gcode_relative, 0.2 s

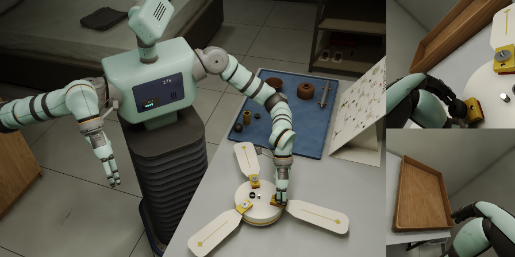R 470 -240 1232, 0 0 -100, 100 0 0, 81, tips 13 -10 103, 18 89 104, 3 90 105. L 533 250 906, -1 0 -100, -91 41 1, 35, tips 13 -15 104, 18 -64 105, 4 -63 105. Base. Camera 1167 -215 1938, -71 21 -67, 37 92 -10

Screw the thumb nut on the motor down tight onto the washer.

T2 G91 G1 X0.5 Y0.2 Z-0.2 A-0.1 B0.0 C22.4 S35.2
